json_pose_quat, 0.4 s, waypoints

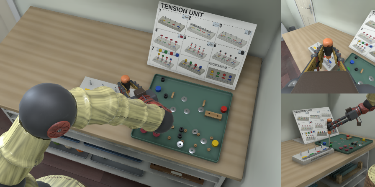R 541 69 196, 39 80 -46, 90 -43 1, 32. Camera 35 -401 1153, 44 35 -83, 60 -80 -3
{"arm": {"position": [0.541, 0.069, 0.196], "rotation": [0.273, -0.719, -0.459, -0.444], "gripper": 0.032}}

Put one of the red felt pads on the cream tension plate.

{"arm": {"position": [0.539, 0.070, 0.193], "rotation": [0.246, -0.750, -0.419, -0.450], "gripper": 0.019}}
